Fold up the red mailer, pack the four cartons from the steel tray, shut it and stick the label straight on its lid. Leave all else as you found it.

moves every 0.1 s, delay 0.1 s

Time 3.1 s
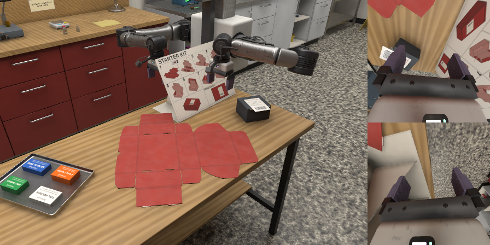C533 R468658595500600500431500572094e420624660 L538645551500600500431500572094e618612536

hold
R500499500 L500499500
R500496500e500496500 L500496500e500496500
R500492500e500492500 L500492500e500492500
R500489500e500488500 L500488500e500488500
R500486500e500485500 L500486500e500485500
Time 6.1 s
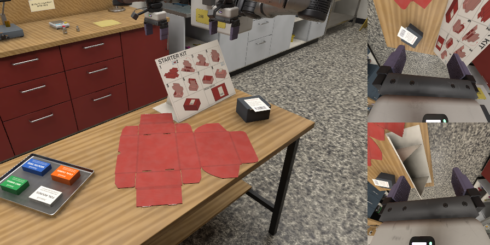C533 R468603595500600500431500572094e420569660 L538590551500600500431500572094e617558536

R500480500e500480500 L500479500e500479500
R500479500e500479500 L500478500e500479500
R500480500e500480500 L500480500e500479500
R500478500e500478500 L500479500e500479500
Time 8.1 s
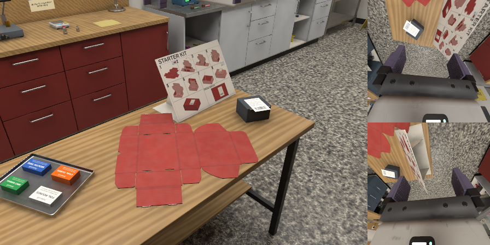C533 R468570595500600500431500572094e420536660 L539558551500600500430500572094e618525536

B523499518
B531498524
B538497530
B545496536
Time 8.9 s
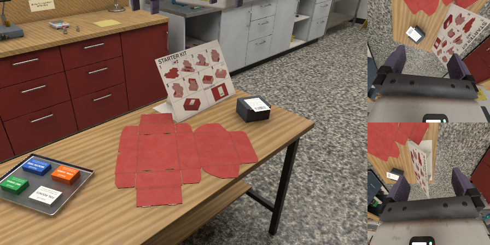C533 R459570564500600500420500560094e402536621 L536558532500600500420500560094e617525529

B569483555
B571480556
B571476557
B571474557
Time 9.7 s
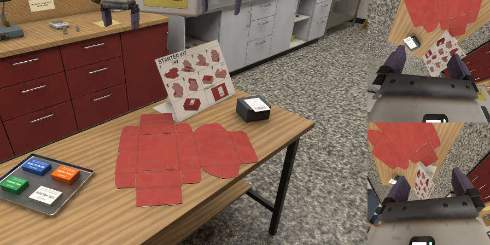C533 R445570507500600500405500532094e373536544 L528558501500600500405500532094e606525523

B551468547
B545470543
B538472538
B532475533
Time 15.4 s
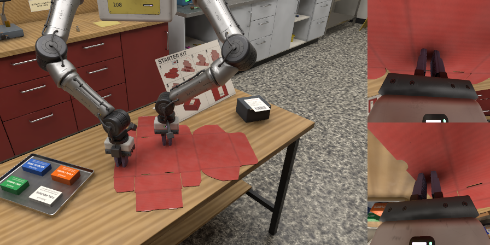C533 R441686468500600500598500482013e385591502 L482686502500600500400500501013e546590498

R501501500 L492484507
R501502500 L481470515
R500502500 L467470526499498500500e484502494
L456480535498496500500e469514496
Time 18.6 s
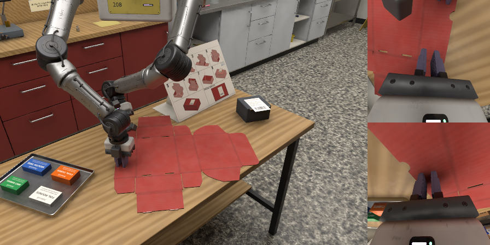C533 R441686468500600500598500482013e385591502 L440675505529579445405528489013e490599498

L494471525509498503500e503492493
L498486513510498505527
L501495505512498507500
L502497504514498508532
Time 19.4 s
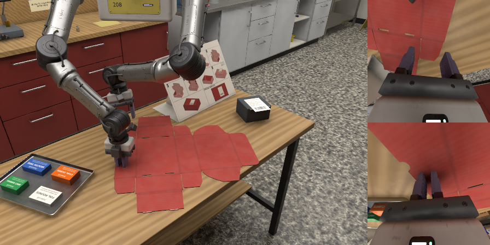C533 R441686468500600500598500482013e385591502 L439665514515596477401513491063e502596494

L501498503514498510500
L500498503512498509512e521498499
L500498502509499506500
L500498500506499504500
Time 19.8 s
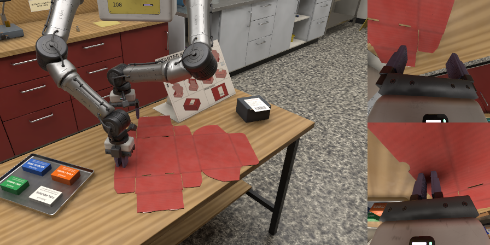C533 R441686468500600500598500482013e385591502 L439664515502600496401502490088e512595493

L500500501
hold
hold
hold
L498504510500500500486
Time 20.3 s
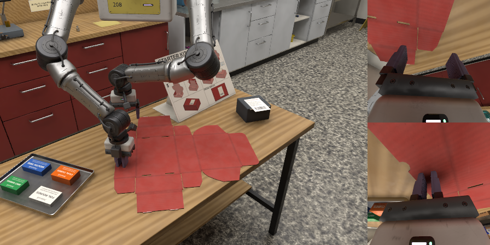C533 R441686468500600500598500482013e385591502 L439664515500600500401500489088e515595493

L496509520500500500472
L495513527
L495513527500499500460e489514510
L495513527500499500463e489513511
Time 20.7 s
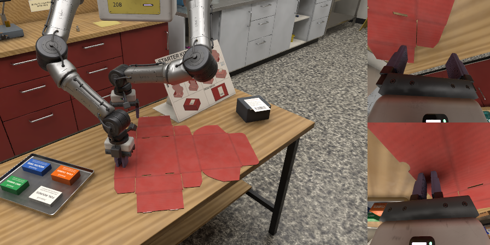C533 R441686468500600500598500482013e385591502 L438667522500600500401500489083e513599496

L495514526500499500460e490514512
L496517523500500500468e491514513
L497519518500500500467
L499522511500501500500
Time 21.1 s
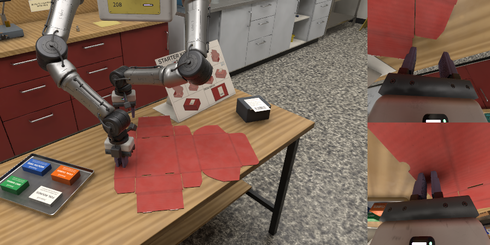C533 R441686468500600500598500482013e385591502 L436673532500600500401500488047e508605501

L499525505500502500475
L500525502500503500500
L501521500
R500503501 L501515500e498502503
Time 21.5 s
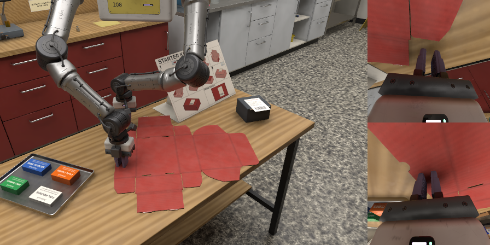C533 R441686468500600500598500482013e385591502 L436682535500600500400500491013e507609505

R500504501 L500509500
L500506500
R500505501 L501505500
hold
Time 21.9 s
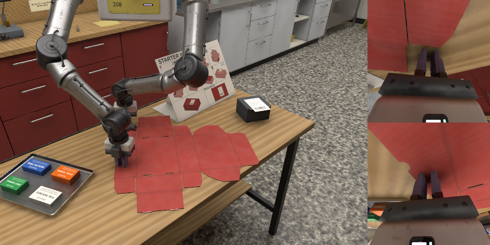C533 R441686468500600500598500482013e385591502 L436687535500600500400500491013e506610506

hold
L501501499
L501500497
L501500493
L502499489500500499500
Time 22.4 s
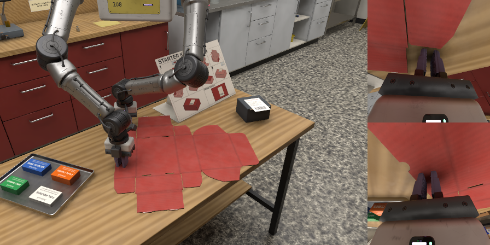C533 R441686468500600500598500482013e385591502 L436687534500600500400500491013e506610506

L502499491501500493500
L501498494501500487500
L500498495501499484500
L500497494500498484500
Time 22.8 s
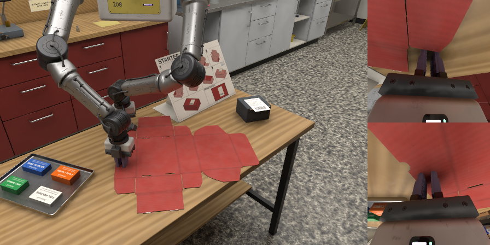C533 R441686468500600500598500482013e386591502 L436687533512599502401512491013e503609506

L500493493498497488500e481496498
L500488491494497493500e488493495
L502479486483502494500e487488490
L505472479473509494500e482483488
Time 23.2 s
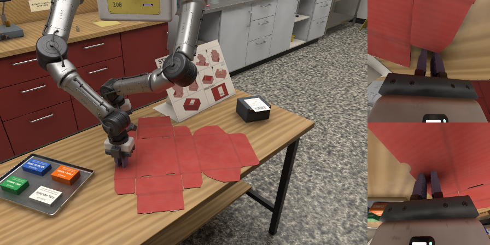C533 R441686468500600500598500482013e386591502 L436683531526597499404525487013e496608505

L506472468468511494500e481480486
L507478458468510495500e484480486
L507490453475507496500e491483487
L507500454483505498500e498487489
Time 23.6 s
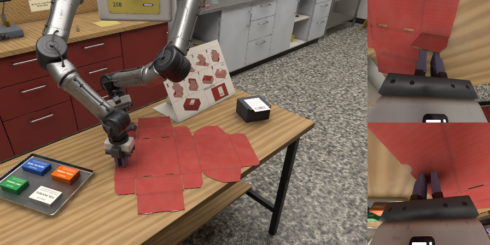C533 R441686468500600500598500482013e386591502 L438673517529585456404527489013e489601500

L506507462491502499500
L504507477
L498488503502500500500
L494469524506499501513e499492495
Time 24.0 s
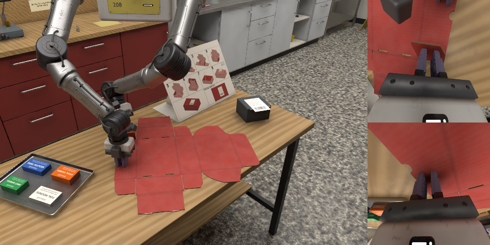C533 R441686468500600500598500482013e385591502 L440675504529579446405527488013e489597497

L494471525509498503500e502492494
L498486514510498504527
L502496506512498506500
L502498505514498508537
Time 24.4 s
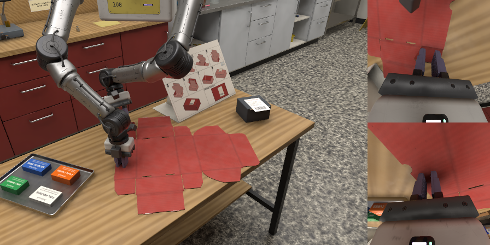C533 R441686468500600500598500482013e386591502 L438666511527586457404525490022e491594495

L502498504515497510500
L501498504516497511533
L501498504516497511500
L501498504516498511529
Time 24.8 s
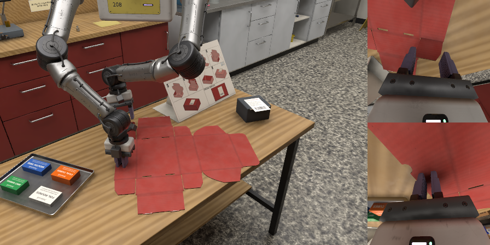C533 R441686468500600500598500482013e385591502 L439665513515596478401513490058e501594493

L501498503514498510500e524497497
L501498503512498509517
L500498502509499506500
L501499502506499504500
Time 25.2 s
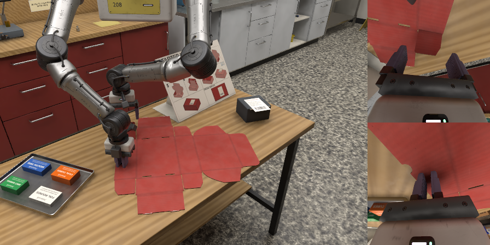C533 R441686468500600500598500482013e385591502 L439664514502600496401502488088e512593492

hold
hold
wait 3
L500501502
L501501502
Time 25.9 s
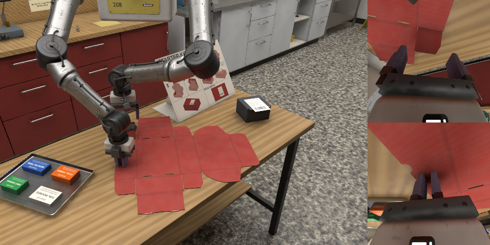C533 R441686468500600500598500482013e385591502 L439663514500600500401500488088e514593492

L501501502
hold
hold
R499494502 L500523498
R498483500 L501544495
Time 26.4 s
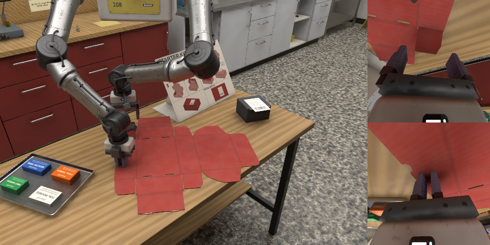C533 R441686468500600500598500482013e385591502 L439664514500600500401500488088e514594492

R492472494 L501547497e494518513
R486468489 L500535497500500500497e494512510
R482469486 L499523497e495508507
R484474488 L500516500e497506506
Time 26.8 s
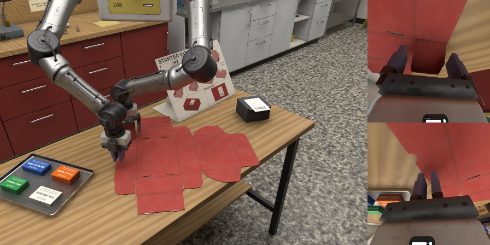C533 R438677466500600500598500482013e379585499 L440680513500600500401500488088e512600497

R491484493 L500508501
hold
R500500500
L501500501500500500460
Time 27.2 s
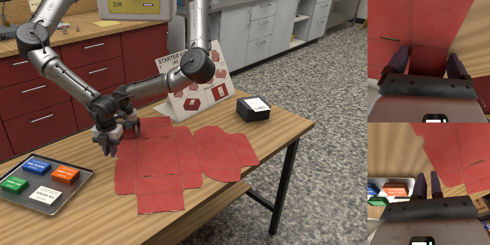C533 R434669463500600500598500482013e374580498 L439684512500600500401500488085e511602498

L500500500500500500460
L500500500500500500460
L500501500500500500490
L501501500500499500490
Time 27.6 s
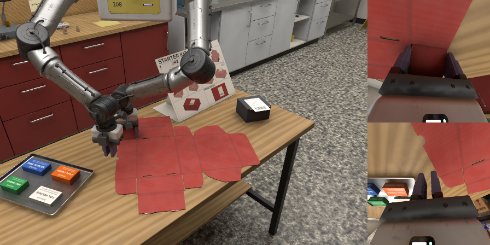C533 R434670463500600500598500482013e374580498 L439684513500600500401500488070e511602498

L501501500500499500490
hold
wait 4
R493495499500504500500 L501500500
R485490499500508500500 L501499497
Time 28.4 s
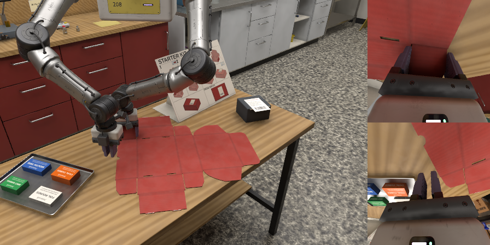C533 R434670463500600500598500482013e374580498 L439684513499600500401499488070e512602498

R479487498500510500500 L499499486500501499500
R478487498500510500500 L498498474500504499500
R478487498500511500500 L503498470500508500500
R480487499500512500500 L510499474500511500500
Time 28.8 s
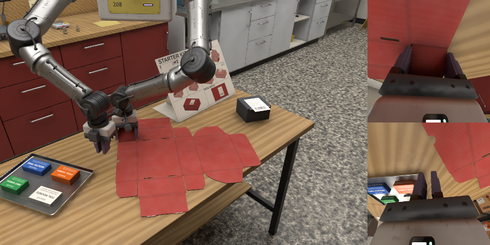C533 R426665462500600500596500470013e366577499 L439684508500600500401500490070e511600497

R485490500500511500500 L519500486500513500500e512488491
R490493501500510500500e490493501 L524500496500513500500e516488492
R495495502501510500500 L528500503500514500500
R499497503501510500500 L530500507500514499500
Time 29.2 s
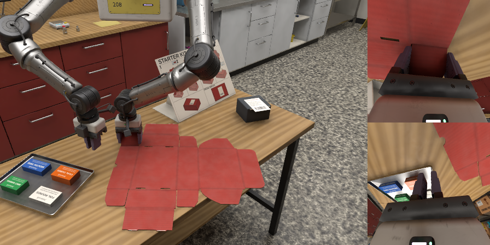C533 R420661462500600500590500456013e359574500 L446683501500600500400500507070e516595493

R501498505500510500500 L531500510500514499500
R502499506500510500500 L532500511500513499500
R502499505500510500500 L532500511500513500500
R503499504500511500500 L532500511500513500500e523490499
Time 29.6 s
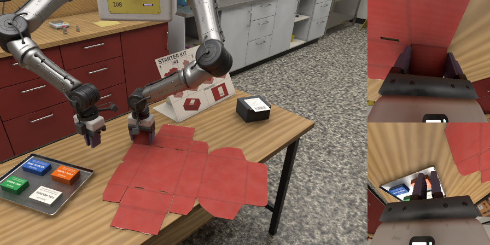C533 R420659464500600500582500443013e358574500 L458683504500600500404500528070e526592493

R504499505500510500500 L532500512500513500500e521489499
R505499505500510500500 L532500512500513499500e523492502
R505500505500509500500 L534500512501513499500e531498510
R505500505500509500500 L535500513501513499500e534499513
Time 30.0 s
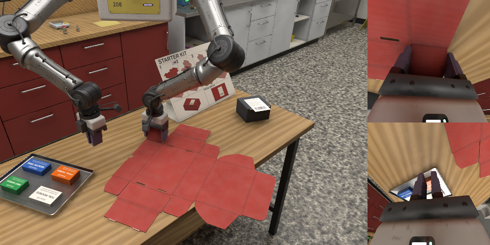C533 R421659466500600500573500432013e358574501 L471683509500600500411500546070e536588493

R504500505500509500500 L532500512500511500500e532500515
R503500504500508500500 L526500510500509500500e527501515
R503500504500507500500 L515500506500505500500
R503500503500506500500
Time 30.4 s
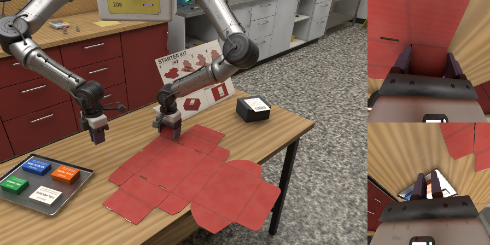C533 R423659468500600500564500423013e358575501 L484683514500600500420500560070e549588499

R501500502
hold
R500500500
hold
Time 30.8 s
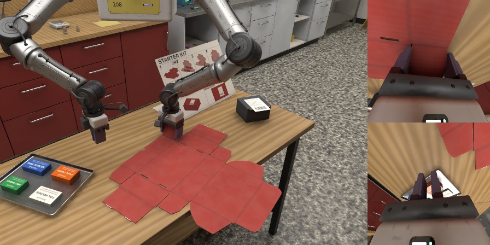C533 R424659469500600500560500420013e358576501 L486683514500600500421500561070e550588500

hold
hold
hold
L500500499
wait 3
R505501505500504500500 L512500505500506500500
R510502510500507500500 L524500510500511500500e521496511
R515504513500508500500 L533500514500514500500e530497518
